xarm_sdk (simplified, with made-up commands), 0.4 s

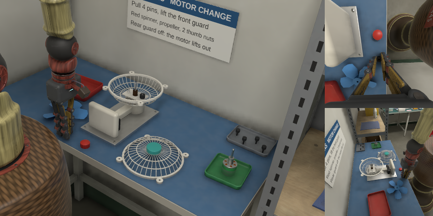R 327 150 825, 0 0 -100, -98 -20 0, 14. Base. Camera -216 -705 1565, 63 56 -54, 70 -71 9
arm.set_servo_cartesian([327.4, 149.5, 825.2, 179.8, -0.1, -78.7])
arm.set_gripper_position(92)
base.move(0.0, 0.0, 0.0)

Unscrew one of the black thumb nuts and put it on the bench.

arm.set_servo_cartesian([327.4, 149.5, 825.3, 179.9, -0.1, -78.7])
arm.set_gripper_position(170)
